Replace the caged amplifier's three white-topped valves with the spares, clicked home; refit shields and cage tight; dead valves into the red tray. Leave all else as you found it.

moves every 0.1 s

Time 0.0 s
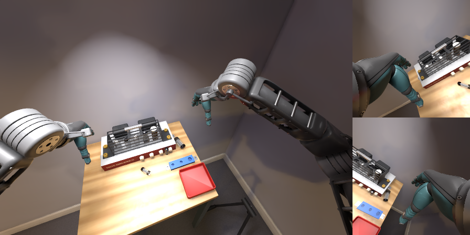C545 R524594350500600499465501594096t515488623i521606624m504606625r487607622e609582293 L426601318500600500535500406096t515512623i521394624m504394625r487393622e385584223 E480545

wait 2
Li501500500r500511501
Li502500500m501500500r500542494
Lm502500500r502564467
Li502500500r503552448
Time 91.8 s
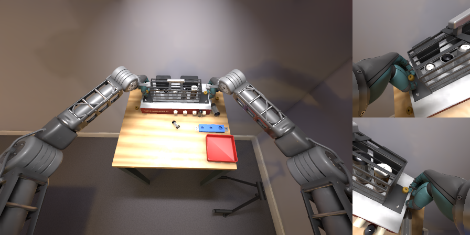C559 R545645371491600499504501600022t515529625i523567626m506565625r490540566e596601268 L462642374511599501497502400026t516471624i524433626m507426627r490460566e404595272 E501559

R479499499i501498499 L482505495m499512497
R475498498i501497499e491496506 L481506494m499512496
R476499502 L484507500i498507498m499511497
R487501514i500489498m501500500 L493508515i498509498m500502500
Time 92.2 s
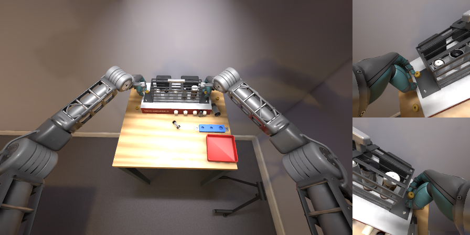C559 R539644373490600499504501600024t515528625i524566625m505569626r490540566e592599270 L456642375510599501498501400020t515471624i524433625m506440623r490460566e402595271 E501559

R495502521i500493499m501496499 L506507523i499507498m501497501
R505500515i500499500m501496499 L513498517i500502500m501495501
R511499505i500502501m500499500 L514497505i500498501m500496501
R513501500 L513499499
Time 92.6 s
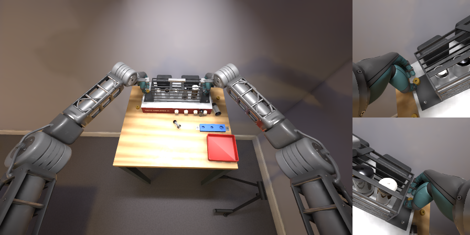C559 R540645377489599499503502600025t518525625i524564625m506565625r490540566e588598273 L460643380510600500498500400023t513474624i523436625m506435625r490460566e411594276 E501559

R513501502t496504499 L513499501
R510500503t496505499i500501500 L509498503t504497500
Rt495508498 Lt505494500
R502499502t496509498 Lt506492499
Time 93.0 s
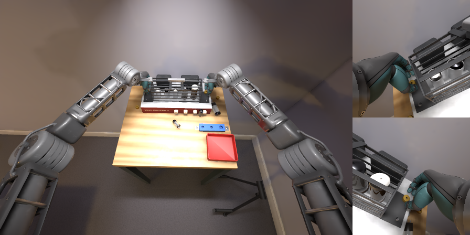C559 R543645378490599499503502600025t513526625i524565626m506565625r490540566e589598273 L463643380510599500498500400027t514477625i523435625m506434625r490460566e412594276 E501559

Rt498508498 L501499502t505491499
Rt501506499 Lt503490498
Lt502490498
Rt503504499 Lt500491498
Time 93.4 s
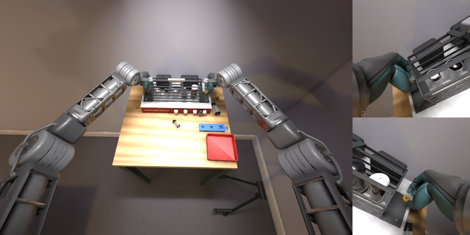C559 R543645378490599499503502600021t511530624i524565626m506565625r490540566e589598273 L463643380510599500498500400023t518473625i523435625m506434625r490460566e412594276 E501559

Rt504503499 Lt499491498
R500499502
R503500503t505503500 L501498504t498492498
R506500502 L503498503t497492498
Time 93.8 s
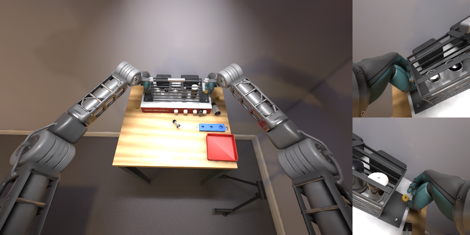C559 R544645378490599499503502600021t514529624i524565626m506565625r490540566e589598273 L464643380510599500498500400021t518471624i523435625m506434625r490460566e413594277 E501559

R508500488t504503500 L502498490
R506500474 L498499476t497494499e474503489
R499502476t500498501 L492502477t498499500
R490501491t498497501 L488503488t499505501
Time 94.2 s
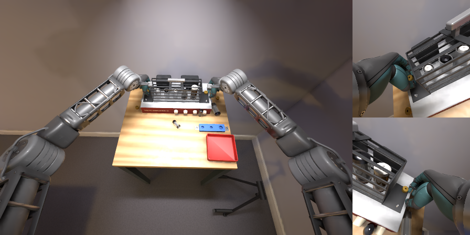C559 R546645371490599499503501600021t517531624i523567626m506565625r490540566e596600268 L463642374510599501498501400020t515465623i523435625m507425627r490460566e406594273 E501559

R484499500 L485504496t500506501m500511498
R480499499t499498500i501498499 L483504496m500513497
R476499498 L480505495m500514496
R475499499i501494499 L480506497t500502501i499505499m499514496
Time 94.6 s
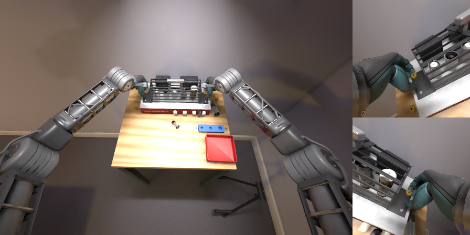C559 R541644372490600499504501600026t515528625i524572626m506567626r490540566e593600269 L458642374511599502497502400024t515471624i526426627m507437625r490460566e402595271 E501559

R484501510i500489498 L489506510t500501500i498510498
R493502520i500492499 L504505523i498512498m500498501
R503501518i500499500m501494498 L513498521i499504499m500495502
R510498508i500502501m500498500 L514497508i500499500
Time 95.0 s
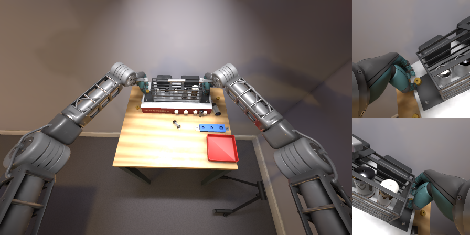C559 R539644378489599499503502600024t517525625i524563625m506565625r490540566e586598273 L459643381510599500498500400021t513473624i523437625m506437625r490460566e410594275 E501559

R512501500m500500499 L512499499
R515502501t496504499m500501500e507497499 L514499500t504499500m500499500
R516501505t495504499 L515498504
R516501503t494506499 L513498502t507496500
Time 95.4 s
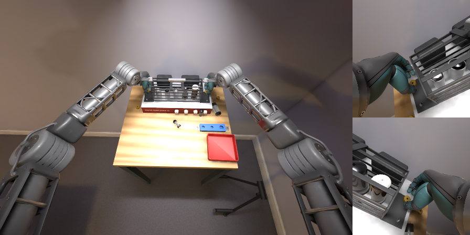C559 R544645378489599498503502600027t516523625i524565626m506565625r490540566e589597273 L464643381510600500498500400028t512479625i524435625m506435625r490460566e413593277 E501559

R513501489t495509498 L507499489t508491500
R506501474t499505499 L500499476t505491499e474503489
R498502476t501500500 L491502476t500497500
R490500490t502498501 L487503488t498501500
